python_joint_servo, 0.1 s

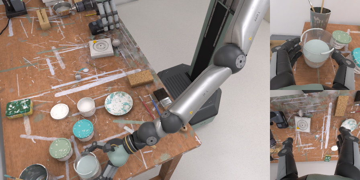R joints 115 3 -116 80 -70 29 76, 570 1 262, 0 0 -100, 0 100 0, 126, tips 0 -75 145, 23 74 147, 0 74 147, -23 74 147. L joints 37 31 -16 40 -19 0 120, 819 480 58, 92 -4 -40, -4 -100 0, 81, tips 0 52 146, 23 -48 147, 0 -47 147, -23 -47 147. Torso joints 766. Camera 761 731 788, -23 -53 -81, -91 41 0
right.servo_j([2.005, 0.059, -2.029, 1.391, -1.225, 0.499, 1.320])
right.gripper.move(0.126)
right.move_thumb(0.000, -0.075, 0.145)
right.move_index(0.023, 0.074, 0.147)
right.move_middle(0.000, 0.074, 0.147)
right.move_ring(-0.023, 0.074, 0.147)
left.servo_j([0.645, 0.538, -0.282, 0.691, -0.326, 0.003, 2.093])
left.gripper.move(0.081)
left.move_thumb(0.000, 0.052, 0.146)
left.move_index(0.023, -0.048, 0.147)
left.move_middle(0.000, -0.047, 0.147)
left.move_ring(-0.023, -0.047, 0.147)
torso.move(0.766)

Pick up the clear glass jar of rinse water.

left.gripper.move(0.076)
left.move_thumb(0.000, 0.051, 0.146)
left.move_index(0.023, -0.044, 0.147)
left.move_middle(0.000, -0.043, 0.147)
left.move_ring(-0.023, -0.043, 0.147)
